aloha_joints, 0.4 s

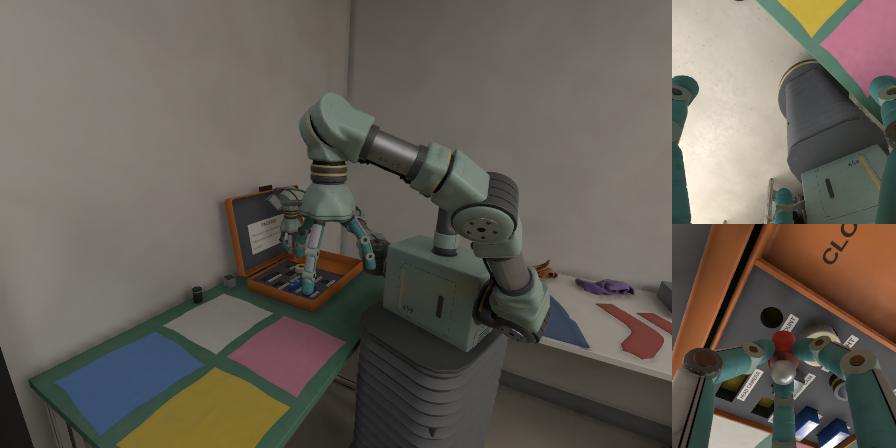R joints 84 126 -66 96 -137 139 -11, 73 -680 121, 0 1 -100, -34 94 1, 20, tips 0 -18 146, 15 8 146, -17 10 146. L joints 141 0 -109 50 -95 142 -95, 453 -1 396, 0 0 -100, 0 -100 0, 142, tips 0 82 147, 71 -41 147, -71 -41 147. Torso joints 262. Base. Camera 782 381 622, -65 -71 -28, -74 67 4
[2.466, -0.005, -1.900, 0.872, -1.654, 2.486, -1.658, 1.00, 0.000, 0.082, 0.147, 0.071, -0.041, 0.147, -0.071, -0.041, 0.147, 1.463, 2.192, -1.154, 1.676, -2.395, 2.428, -0.194, 0.14, 0.000, -0.018, 0.146, 0.015, 0.008, 0.146, -0.017, 0.010, 0.146, 0.262, 0.000, 0.000, 0.000]

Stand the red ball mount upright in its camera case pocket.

[2.465, 0.000, -1.896, 0.880, -1.653, 2.480, -1.649, 1.00, 0.000, 0.082, 0.147, 0.071, -0.041, 0.147, -0.071, -0.041, 0.147, 1.500, 2.180, -1.269, 1.644, -2.335, 2.274, -0.125, 0.04, -0.001, -0.007, 0.141, 0.002, 0.001, 0.140, -0.004, 0.001, 0.138, 0.263, 0.000, 0.000, 0.000]
